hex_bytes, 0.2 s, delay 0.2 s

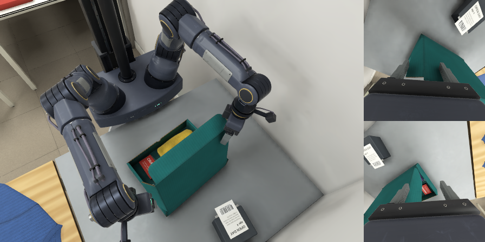R -121 700 120, 7 99 13, -98 9 -19, 82. L 164 705 378, -14 99 -5, -42 -10 -90, 80. Base. Camera 985, 0 86 51, 100 0 0

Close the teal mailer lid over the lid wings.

78A6DC81A7F77DD7E842280080080080080080045C800800800
